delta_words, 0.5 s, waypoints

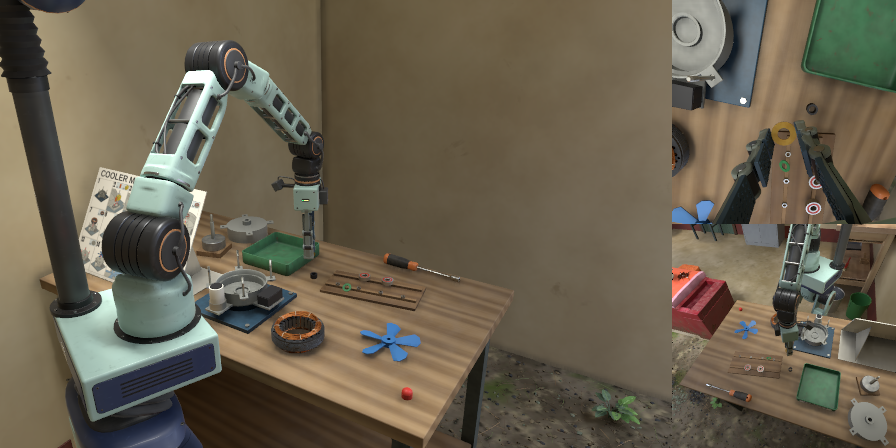R -71 624 1307, 1 100 1, 6 -1 100, 30. Base. Camera 742, 0 39 92, 100 0 0

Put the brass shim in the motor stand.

R left 114 up 36 near 58 tipnear 1 ccw 5 close 3 B500500500
